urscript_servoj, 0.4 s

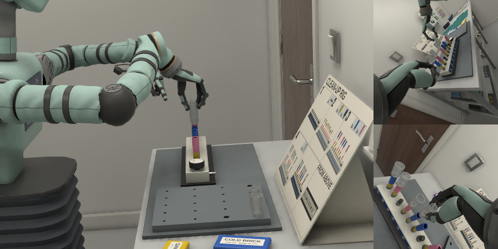R joints 87 36 -53 100 87 -105 91, 539 6 186, 4 3 -100, 95 30 5, 17, tips 13 23 105, 21 53 106, 5 52 105. L joints 9 89 3 122 122 -53 -8, 429 288 144, 17 -20 -97, -62 74 -26, 0, tips 28 -65 80, 24 -92 102, 5 -34 53. Torso joints 239. Base. Camera 549 -1659 576, -2 97 -26, 100 0 -7
servoj([1.5138, 0.6242, -0.9268, 1.7439, 1.5130, -1.8298, 1.5951]) # right
rq_move(200) # right
set_thumb([0.013, 0.023, 0.105]) # right
set_index([0.021, 0.053, 0.106]) # right
set_middle([0.005, 0.052, 0.105]) # right
servoj([0.1622, 1.5452, 0.0587, 2.1296, 2.1297, -0.9183, -0.1369]) # left
rq_move(255) # left
set_thumb([0.028, -0.065, 0.080]) # left
set_index([0.024, -0.092, 0.102]) # left
set_middle([0.005, -0.034, 0.053]) # left
set_torso([0.239])
set_base([0.000, 0.000, 0.0000])

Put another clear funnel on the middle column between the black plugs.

servoj([1.4903, 0.6213, -0.9336, 1.7467, 1.4930, -1.8116, 1.5908]) # right
rq_move(248) # right
set_thumb([0.015, 0.034, 0.103]) # right
set_index([0.019, 0.045, 0.104]) # right
set_middle([0.005, 0.049, 0.104]) # right
set_thumb([0.028, -0.066, 0.079]) # left
